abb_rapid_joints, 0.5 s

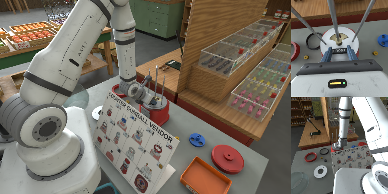R joints -30 44 134 10 -41 0, 510 233 158, 64 24 -73, 35 -94 0, 48. Torso joints 599. Base. Camera 191 -361 722, 34 70 -63, 91 -42 2
MoveAbsJ [-30.4,44.1,133.9,10.4,-41.0,-0.3], vmax, fine, tool0;
g_MoveTo 47.6;
Set_torso [599.1];
Set_base [0.0,0.0,0.0];

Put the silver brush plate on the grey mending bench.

MoveAbsJ [-30.4,42.4,134.5,10.7,-40.0,-0.6], vmax, fine, tool0;
g_MoveTo 37.3;
Set_base [0.1,0.0,0.0];
